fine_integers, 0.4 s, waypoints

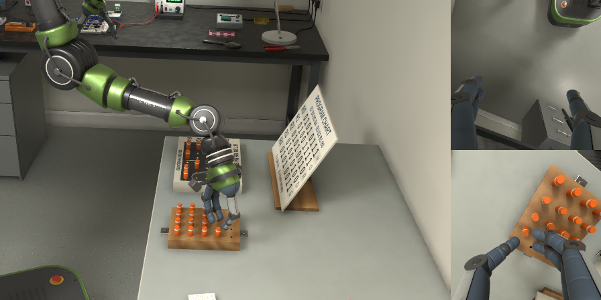R 436 -589 71, 0 0 -100, -21 98 0, 19, tips 0 -18 146, 12 18 147, -12 17 147. L 442 593 138, 0 0 -100, -100 0 0, 126, tips 0 75 145, 12 -74 147, -12 -74 147. Base. Camera -85 -1659 895, 39 79 -47, 91 -41 5
43638,-58911,7120,3245,-31238,-41,1887,0,-1839,14553,1151,1793,14661,-1151,1725,14658,44242,59280,13850,22205,-22197,-13,12610,0,7519,14543,1151,-7410,14652,-1152,-7410,14652,0,0,0

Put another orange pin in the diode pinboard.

43588,-58921,6318,3245,-31233,-6,1815,0,-1642,14552,1152,1577,14656,-1151,1521,14661,44227,59293,13837,22212,-22203,-9,12610,0,7520,14542,1152,-7410,14652,-1151,-7410,14652,-7,-8,1
